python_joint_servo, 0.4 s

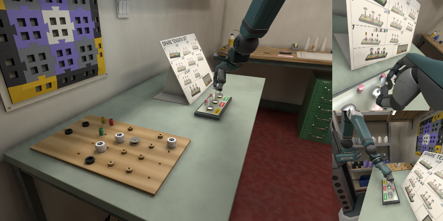R joints 55 41 109 -8 17, 419 -462 83, 17 7 -98, 37 -93 0, 14, tips 17 26 107, 17 66 108, 6 44 65. Torso joints 655. Base. Camera 316 395 375, 32 -85 -42, -93 -36 0
arm.servo_j([0.951, 0.709, 1.898, -0.132, 0.304])
arm.gripper.move(0.014)
arm.move_thumb(0.017, 0.026, 0.107)
arm.move_index(0.017, 0.066, 0.108)
arm.move_middle(0.006, 0.044, 0.065)
torso.move(0.655)
base.move(0.000, 0.000, 0.000)

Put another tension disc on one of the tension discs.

arm.servo_j([0.953, 0.720, 1.895, -0.139, 0.303])
arm.gripper.move(0.000)
arm.move_thumb(0.017, 0.028, 0.105)
arm.move_index(0.018, 0.061, 0.106)
